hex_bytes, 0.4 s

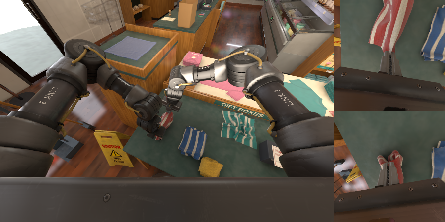R 18 589 418, -11 99 11, 90 14 -41, 2. L -55 589 264, 9 98 19, 91 0 -42, 2. Base. Head 0 54. Camera 1503, 0 81 58, 100 0 0

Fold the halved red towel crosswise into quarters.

7E8A4C9C98567FC806FFF78E9FFA0F800800800FFF800800800800800
